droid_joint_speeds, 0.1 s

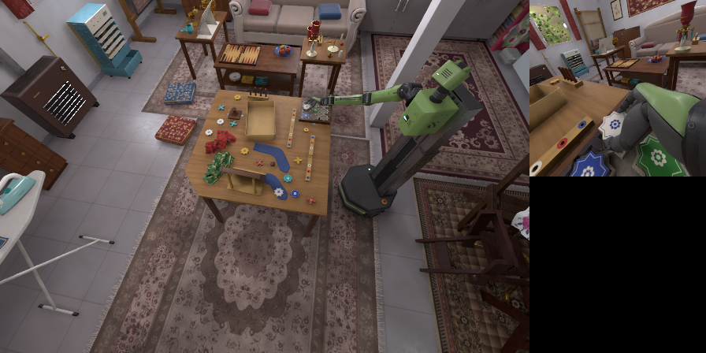R joints 13 42 55 -27 110, 550 -619 57, 73 2 -69, 4 -100 1, 33, tips 15 14 124, 15 78 125, 7 45 63, -11 43 56. Torso joints 723. Base. Camera 1128 822 1482, -5 -49 -87, -99 16 -3

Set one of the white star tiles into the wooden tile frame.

[0.00, 0.00, 0.00, 0.00, 0.00, 0.81, 0.000, 0.000, 0.000, 0.000, 0.000, 0.000, 0.000, 0.000, 0.000, 0.000, 0.000, 0.000, 0.000, 0.000, 0.000, 0.00]
